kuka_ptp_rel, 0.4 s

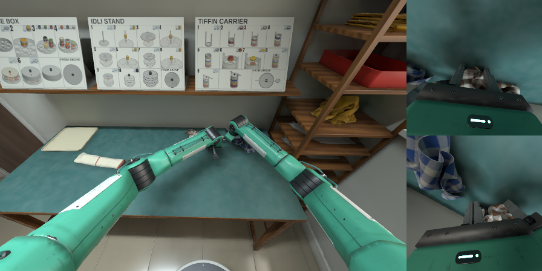R joints 53 19 -51 67 37 -73 -15, 793 -163 841, 42 7 -90, -70 66 -28, 2. L joints 59 0 -71 54 35 -68 54, 757 -54 797, 43 -5 -90, 2 100 -4, 46. Torso joints 667. Base. Head 0 42. Camera 141 -1 1464, 74 0 -67, 0 -100 0

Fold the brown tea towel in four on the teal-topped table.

R: GRIP(0.5)
L: PTP_REL {A1 0.01, A2 -0.04, A3 0.00, A4 -0.15, A5 0.05, A6 0.00, A7 -0.09}
L: GRIP(6.2)
